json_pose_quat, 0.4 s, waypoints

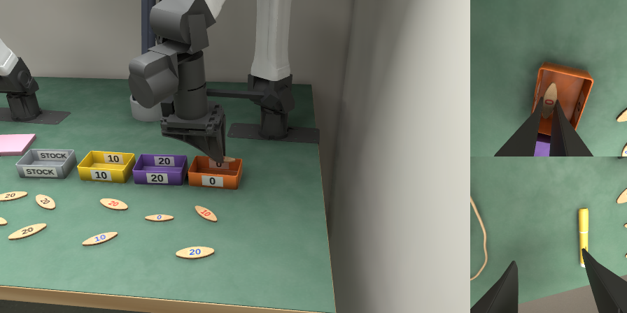R 396 -296 119, -1 6 -100, 3 100 6, 75. L 247 221 47, -12 1 -99, 99 0 -12, 14. Camera 888 367 440, -84 -16 -52, -17 98 -1
{"right": {"position": [0.396, -0.296, 0.119], "rotation": [0.003, -0.015, -0.999, -0.029], "gripper": 0.075}, "left": {"position": [0.247, 0.221, 0.047], "rotation": [0.045, -0.706, -0.705, 0.038], "gripper": 0.014}}

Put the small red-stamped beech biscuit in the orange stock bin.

{"left": {"position": [0.248, 0.224, 0.019], "rotation": [0.051, -0.706, -0.705, 0.040], "gripper": 0.012}}
